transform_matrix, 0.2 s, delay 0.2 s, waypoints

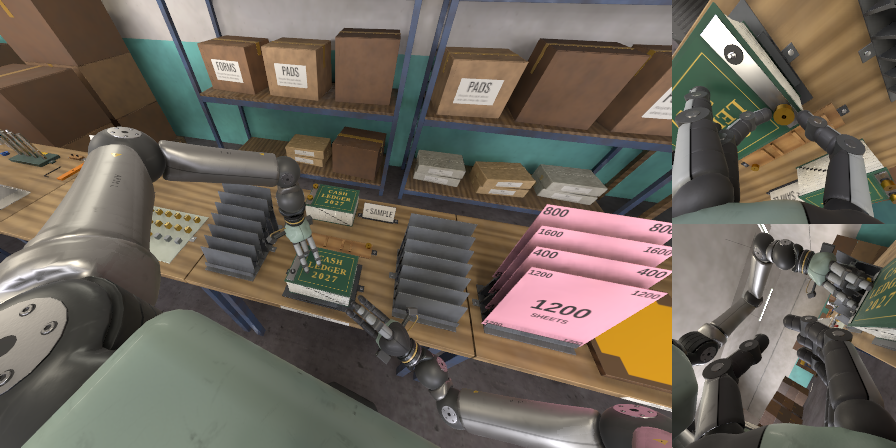R 344 70 192, 14 90 41, 42 32 -85, 32, tips 0 -27 146, 23 9 146, 0 23 147, -23 23 147. L 488 330 115, 0 0 -100, 54 84 0, 28, tips 0 24 144, 23 -86 142, 0 -22 146, -23 -84 142. Base. Camera 126 34 750, 60 27 -75, 41 -91 0
right matrix: 0.896 0.420 0.143 0.344 -0.294 0.321 0.900 0.070 0.332 -0.849 0.411 0.192; gripper: 0.032; thumb: 0.000 -0.027 0.146; index: 0.023 0.009 0.146; middle: 0.000 0.023 0.147; ring: -0.023 0.023 0.147
left matrix: -0.843 0.538 0.001 0.488 0.538 0.843 -0.003 0.330 -0.002 -0.002 -1.000 0.115; gripper: 0.028; thumb: 0.000 0.024 0.144; index: 0.023 -0.086 0.142; middle: 0.000 -0.022 0.146; ring: -0.023 -0.084 0.142
base: 0.000 0.000 0.000

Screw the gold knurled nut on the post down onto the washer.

right middle: 0.000 0.023 0.146
left matrix: -0.969 -0.248 0.001 0.487 -0.248 0.969 0.002 0.331 -0.001 0.001 -1.000 0.115; gripper: 0.031; thumb: 0.000 0.025 0.145; index: 0.023 -0.101 0.130; middle: 0.000 -0.023 0.146; ring: -0.023 -0.101 0.130
